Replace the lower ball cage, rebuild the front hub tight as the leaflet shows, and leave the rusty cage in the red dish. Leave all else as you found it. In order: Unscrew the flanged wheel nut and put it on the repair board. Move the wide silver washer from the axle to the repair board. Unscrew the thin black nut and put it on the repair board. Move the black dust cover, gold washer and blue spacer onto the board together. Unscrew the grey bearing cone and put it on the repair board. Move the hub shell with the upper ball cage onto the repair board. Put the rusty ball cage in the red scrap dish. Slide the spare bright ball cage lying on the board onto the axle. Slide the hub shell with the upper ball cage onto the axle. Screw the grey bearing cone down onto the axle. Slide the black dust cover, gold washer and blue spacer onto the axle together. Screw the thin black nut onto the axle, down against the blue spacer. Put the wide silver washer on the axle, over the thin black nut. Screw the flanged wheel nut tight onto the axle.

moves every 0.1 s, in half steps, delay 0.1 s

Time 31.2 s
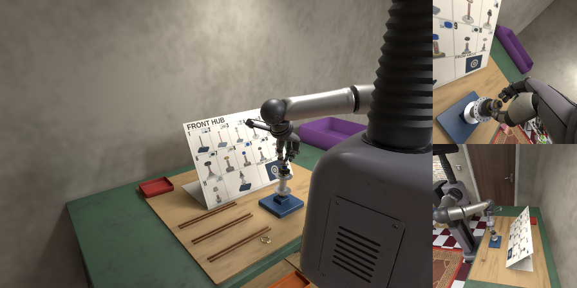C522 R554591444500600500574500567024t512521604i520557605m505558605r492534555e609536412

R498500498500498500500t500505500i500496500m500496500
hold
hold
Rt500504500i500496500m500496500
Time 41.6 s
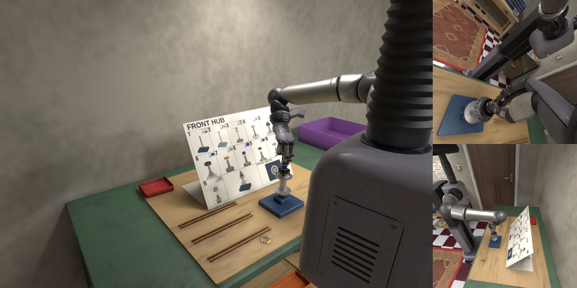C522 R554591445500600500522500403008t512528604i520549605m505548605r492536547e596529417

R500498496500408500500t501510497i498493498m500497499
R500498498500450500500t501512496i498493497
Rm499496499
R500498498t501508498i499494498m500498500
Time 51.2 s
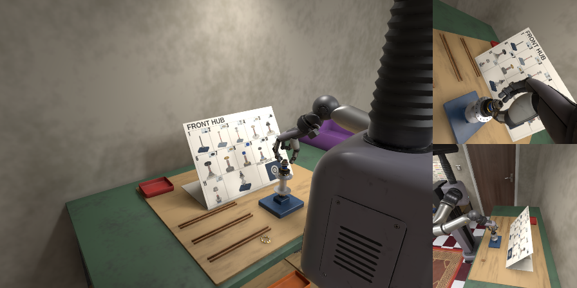C522 R554591444501600499431501572024t512521604i520557605m506557605r492534555e631567390

R496496500502640502500
R496496502502640502500
R498496502504632500500
R500496502504596500500
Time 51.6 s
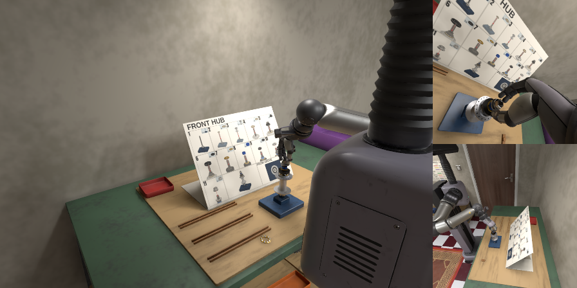C522 R554591444500600499503501600024t512521604i520557605m506557605r492534555e626556400

hold
hold
hold
hold
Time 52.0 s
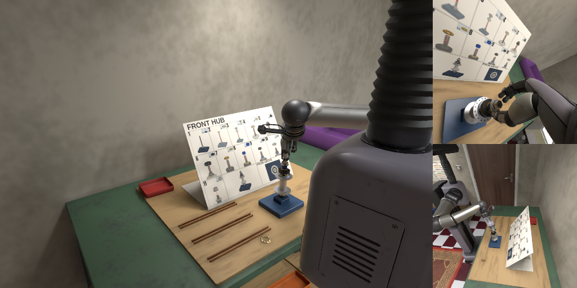C522 R554591444500600500526500597024t512521604i520557605m506557605r492534555e622550404

hold
Rt500504500i500496500m500496500
hold
Ri500496500
Rt500503500i500495500m500496500
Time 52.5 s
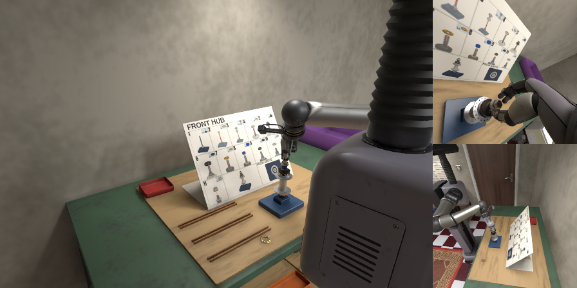C522 R554591444500600500526500597018t513524604i520554605m506554605r492534555e622550404

Rt500503500m500496500
Rt500503500i500495500
Rt500499500i500495500m500496500
R498500498500496500500i499500500m500496500
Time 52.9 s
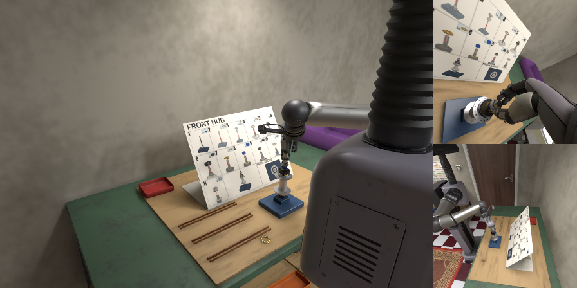C522 R554591444500600500526500597012t513526604i521550606m506550605r492534555e622550404

R498500498500474500500t500501500i499498499m500501500
R498500498500444500500t500506499i499497499m500499499
R498498496500406500500t501510497i499494498m499497498r500500498
R498498496500380500500t501508498
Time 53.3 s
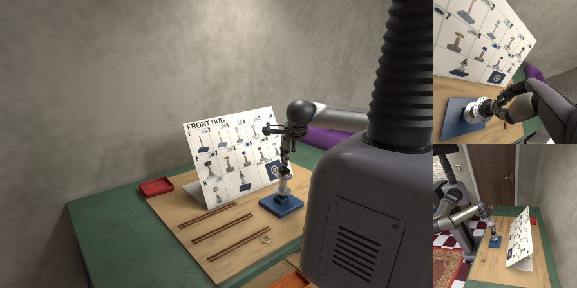C522 R554591444500600499499501600010t513527604i520550606m505550605r492534555e627558399

R500498498500364500500r500500497
R500498498502360500500i499493498e517554451
R500496498502358502500t500507498i499492497r500500498
R498496498502356502500t500508497i499491497m500496498r500500498
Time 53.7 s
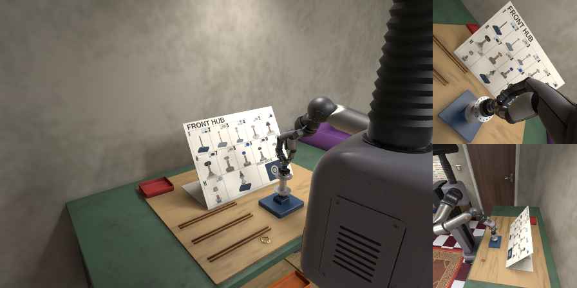C522 R554591444501600499428502570009t513528604i520550606m505549604r492534552e631568390

R498496498502356502500r500500498e484476533
R498496498500356502500r500500498
R498496498500356502500t501508498r500500498
R500496498500356502500r500500498
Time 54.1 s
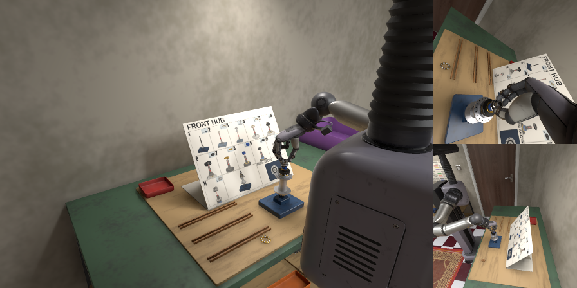C522 R554591444501600499400501493009t512528604i521549605m504549604r492534550e627561397

R500494498500356502500
R500494498500358502500
R500494498500358502500t502509498r500501499
R498494498500358502500
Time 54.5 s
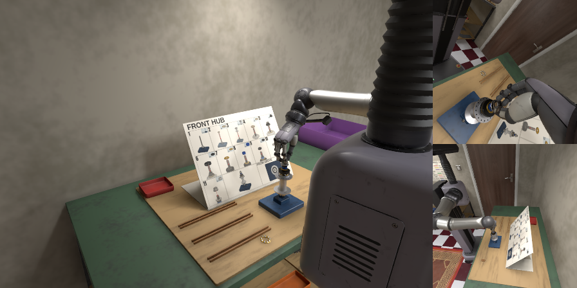C522 R554591445501600500438501422008t512528604i521548605m504550605r492534548e614538410

R498496498500356502500
R498496496498364502500
R498496496498402500500t500509497i498493498m501494498r499501499
hold
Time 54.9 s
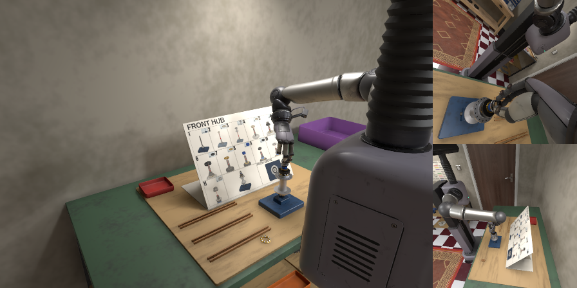C522 R554591445500600500510500400008t513528604i521548605m505549604r492535547e597528416

R500496496500482500500
R500498498t500507498i498494498m500497499
Ri498495498m500498499
Rm500497499
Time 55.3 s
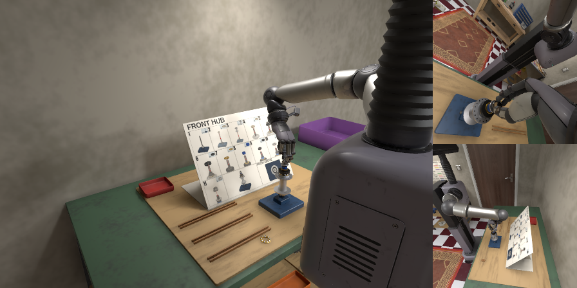C522 R554590445500600499518499402008t513527604i521547605m505549605r491536547e596528416

R498496498t500506498m500498499r500500501
R500492498
R500486496t500505499i499496499e508504499
R500478496r500500501
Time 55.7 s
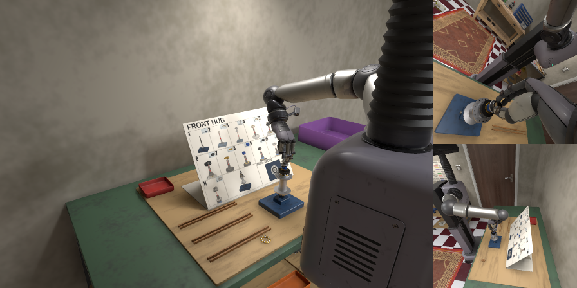C522 R554590445500600500518500402009t512527604i520548605m505549605r491536548e596528416

R491472487502496500500
R478466473500490500500r500499501
R457472449500484500500
R437484424500482500500r500499501
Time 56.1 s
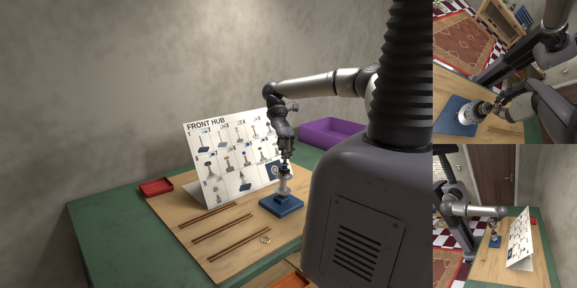C522 R551585441500600500522500402009t512527605i521548606m505550605r491535549e596526416

R424502407500480500500
R418514399500480500500
R418530399500480500500
R422546403500480500500t500507498i498495498m500497499
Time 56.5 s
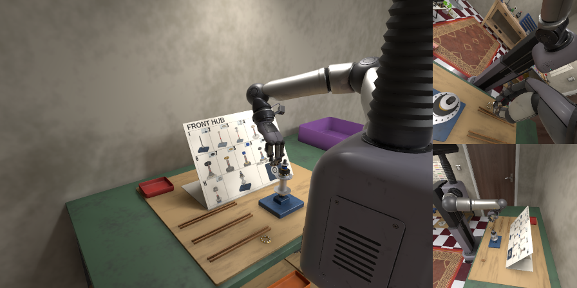C522 R538587425500600500533500406009t512527605i521548606m505550605r491535549e590523416

R430568411500478500500r500501499
R437586422498478502500
R444600430498476502500t501507498e421530515
R450608437498476502500
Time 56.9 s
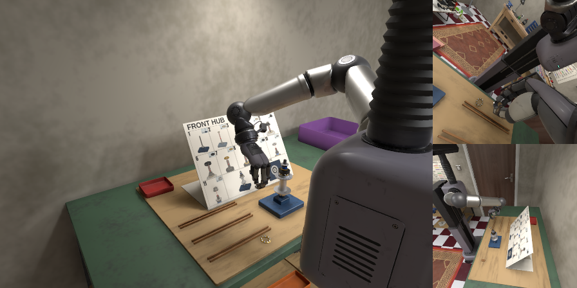C522 R527600412501600500545500411009t512527604i520548605m505550605r491536548e578524418

R454612441500478502500
R455612445500478502500
R465606456500482502500
R478596471
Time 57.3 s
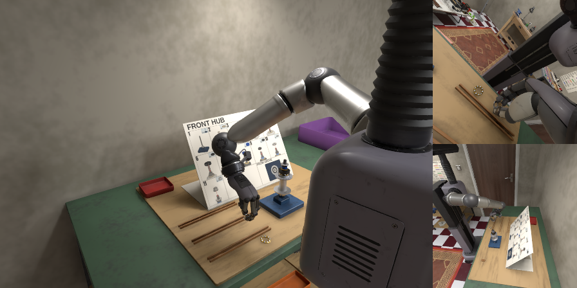C522 R520619403500600500557499418009t512527604i520548605m505550605r491536548e563532419

R489574483
R497548492
R500526496
R500512498t501504499i499496499m501498500
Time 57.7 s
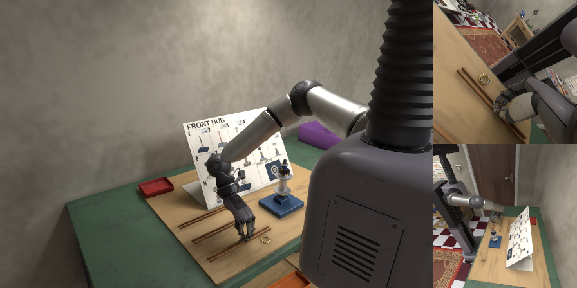C522 R518629401500600499558500419009t512527604i520548605m505550605r491536548e558538419

R500506498r500500501
Rm500498499
hold
hold
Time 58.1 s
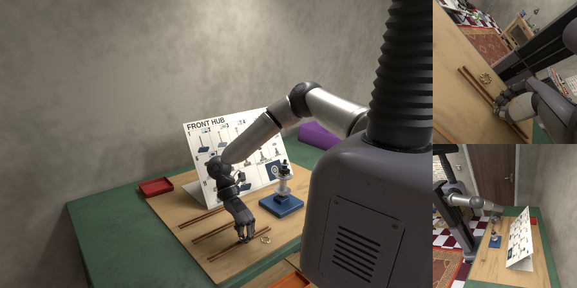C522 R518630401500600500558500419010t512526605i520548606m505549605r491536549e557538419

Rt500503499i500498499m500499499
Rt500501500i500501500m501500500
Rt500498500i500502500m501502500
R500496498t500497500i500503500m500503501
R500478498t500496500i500504500m500504501
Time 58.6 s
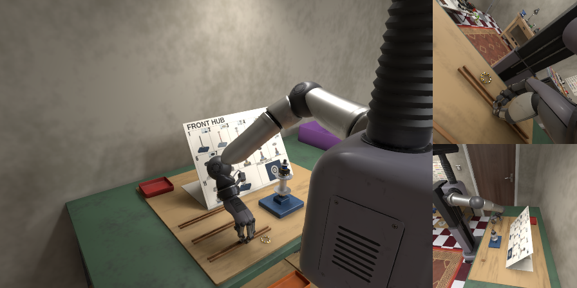C522 R518630401500600500558500419014t512525605i520550606m506551605r491536549e557538419

R502456502500504500500t500493500i500510500m500508500r500499501
R515434517500520500500t500492500i500511500m500510500r500499503
R530420534500538500500t500495500r500499504e584462507
R545408551500556500500r501499504e614464505
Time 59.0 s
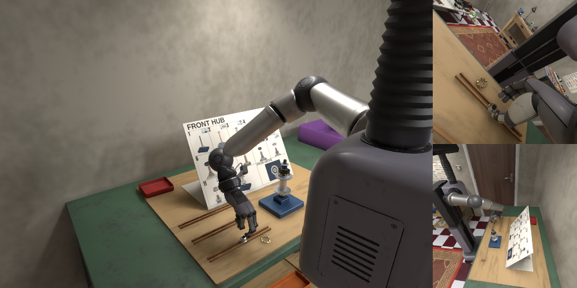C522 R520621404500600500550500414031t512517605i520561606m505561606r491535552e564533420

R552402559500566498500r501499503
R554398564500570498500
R554396564500570498500r500500501
R554396564500570500500
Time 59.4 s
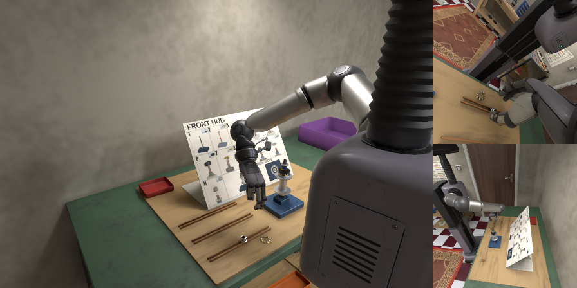C522 R529604415500600500513500401033t512517605i520562606m505562606r492534555e586527419

R556398564500570500500
R558410568500574500500
R558424568500580498500
R552448561500590498500
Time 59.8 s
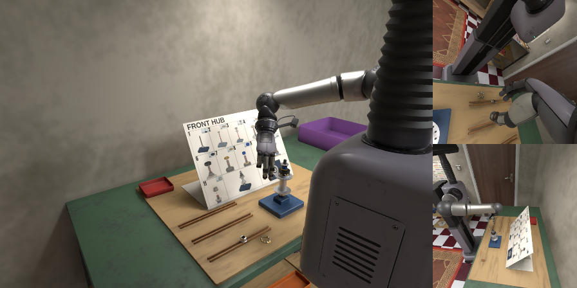C522 R539588426499600500470500405033t512517605i520562606m505562606r492534555e605529413

R543470551500600498500
R537488542498604500500
R534496540500606500500e577630455
R535502542500608500500e559630450
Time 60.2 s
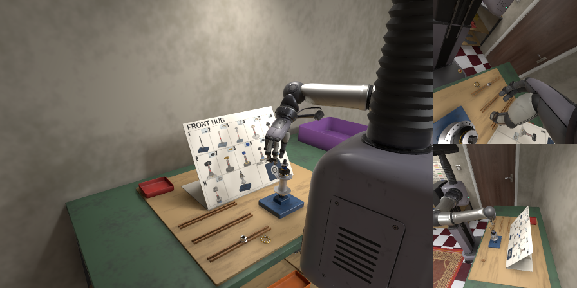C522 R546585435500600500422500437033t512517605i520562606m505562606r492534555e620545406

R537504544500610500500e546618445
R537504544500608500500
R534504540500598500500
R522504527500568500500
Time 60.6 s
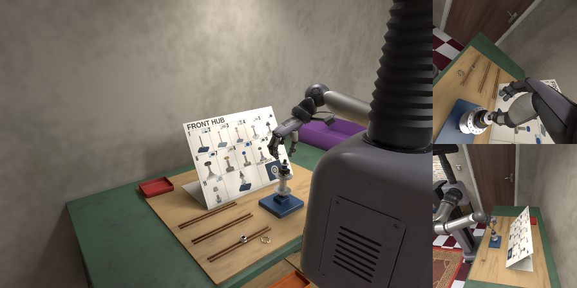C522 R553586442500600500400500494033t512517605i520562606m505562606r492534555e627562397

R511502515500536500500
hold
hold
hold
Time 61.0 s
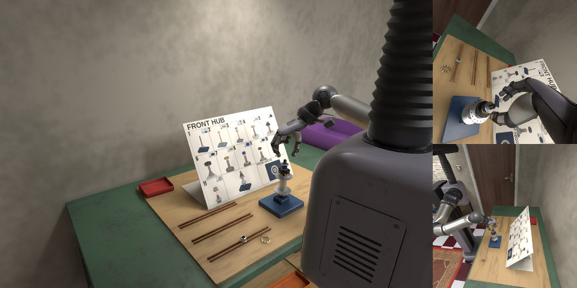C522 R554586444500600500401500510033t512517605i520562606m505562606r492534555e628564395

R498498498
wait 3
R496516500
R496532502
R496546500
R498544500
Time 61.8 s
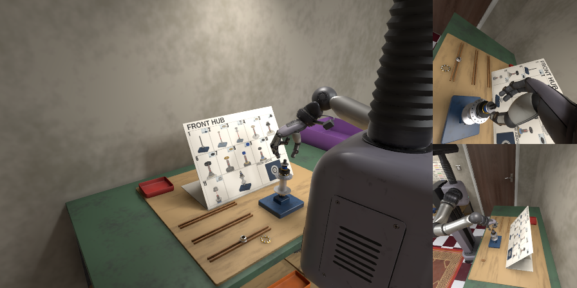C522 R554589445500600500400500510033t512517605i520562606m505562606r492534555e628565395

R498532498
hold
hold
hold
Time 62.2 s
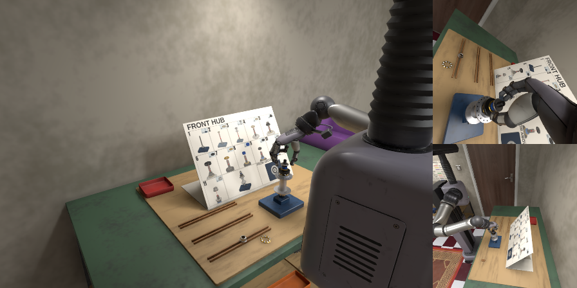C522 R554594445500600500400500510033t512517605i520562606m505562606r492534555e628566394

hold
Rt501506500i500494500m500494500
hold
Ri500493500m500494500
Rt500505500i500493500m500494500
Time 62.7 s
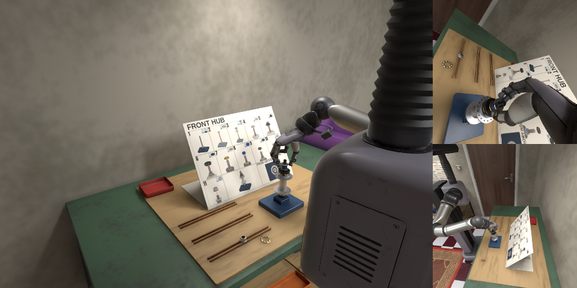C522 R554594445500600500400500510023t513521605i520557606m505557606r492534555e628566394

Rt500499500i500493500m500494500
Rt500499500i500497500m500494500
Rt500503499i499497499m500499499
Rr500500499
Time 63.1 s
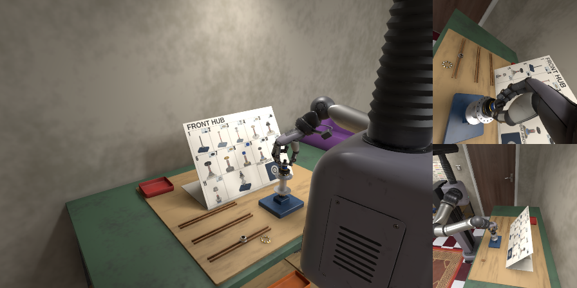C522 R554594445500600500400500510020t513520605i520553606m505552606r492534555e628566394

R500496500
R500488500i500499499
R498478500r500500499
R498466498
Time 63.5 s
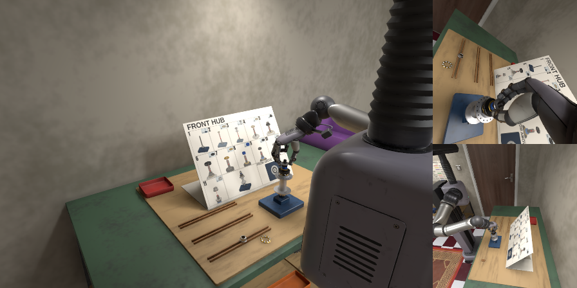C522 R554593445500600500400500510020t512521605i520553605m505554605r492534554e628565394

R488460493500516500500e498500504
R471460484500546500500e500504498
R446470472500576498500e502498500
R420488459500594498500
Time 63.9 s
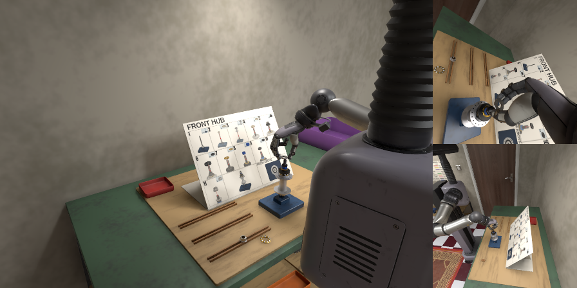C522 R550587443501600500405501530020t512521605i520553605m505554605r492534553e628565395

R405508450500598500500
R401528448502596502500
R409552452502578504500
R424580461502550504500
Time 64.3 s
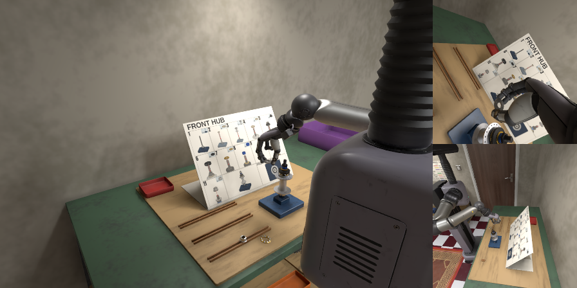C522 R535590435502600500434501575020t512521605i520553605m505554605r492534553e623552403

R440604468
R453618475
R461624479
R465626482
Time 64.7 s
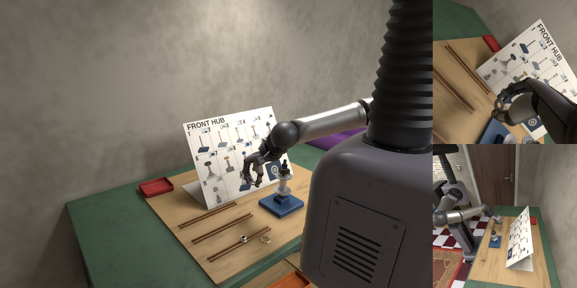C522 R526609431501600500442500582020t512521605i520553605m505554605r492534553e610538412

R471618482
R481604487
R491580491
R498552496
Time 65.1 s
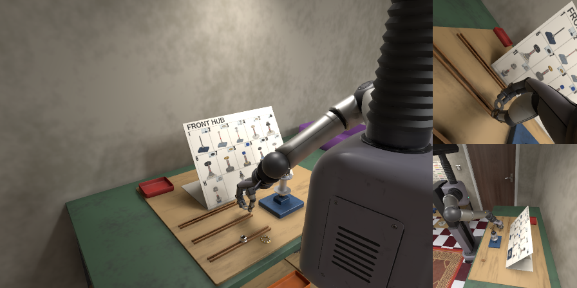C522 R522627429501600500442500582020t512521605i520553605m505554605r492534553e596539418

R500528498
R500514498
hold
hold
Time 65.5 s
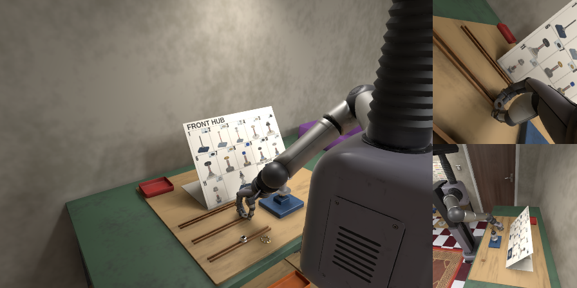C522 R522631428500600500442500582020t512521605i520553605m505554605r492534553e594540419

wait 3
R500500500
hold
hold
R500498498
hold
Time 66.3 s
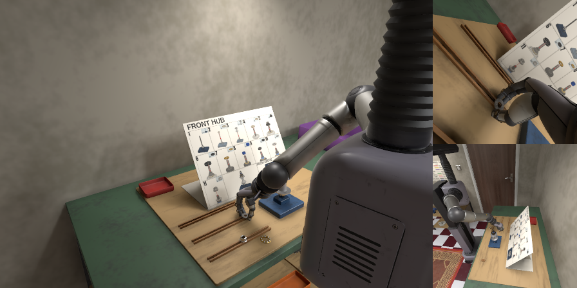C522 R522632429500600500442500582020t512521605i520553605m505554605r492534553e594541419

hold
Rt501502500i500499500
R500500498500498500500t500501500i500499500m500499500
Rt500499500i500501500m500502500
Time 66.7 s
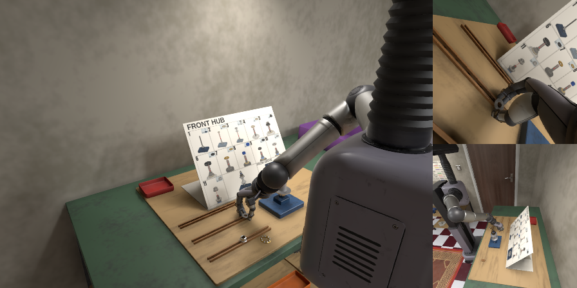C522 R522632429500600500442500582020t513521605i521554605m505554605r492534553e594541419

R500496498500500500500t500497500i500503500m500503500
R498478498t500496500i500504500m500505500
R500454500500504500500t500494500i500508500m500507500
R510426505500516500500t500497500r500500501
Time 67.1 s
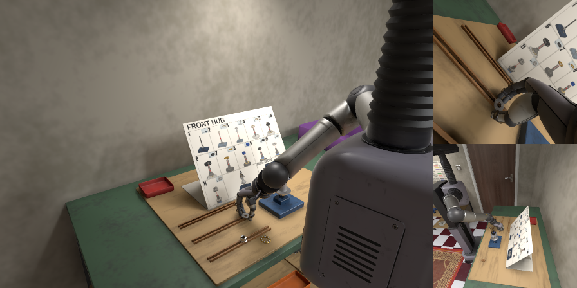C522 R522630429500600500442500581026t512518605i521557606m505557605r492534553e596539419

R521404509500532500500t500499500r500500502
R529386514500544500500i499501500
R535376514500552500500
R537370516500554500500
